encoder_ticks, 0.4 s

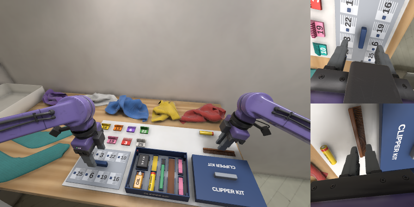R joints 107 74 81 111 -42 -104 -10, 465 -295 61, 3 21 -98, -99 17 1, 17. L joints 124 53 66 117 -38 -103 -10, 438 188 81, 0 0 -100, -98 19 0, 60. Torso joints 550. Base. Camera 137 -6 521, 80 -5 -59, -6 -100 0
3266,2887,2967,3312,1573,860,1932,17,3462,2646,2803,3374,1614,880,1930,60,550,0,0,2048

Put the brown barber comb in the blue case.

3265,2894,2964,3316,1560,870,1942,17,3462,2646,2803,3374,1614,880,1931,60,550,0,0,2048
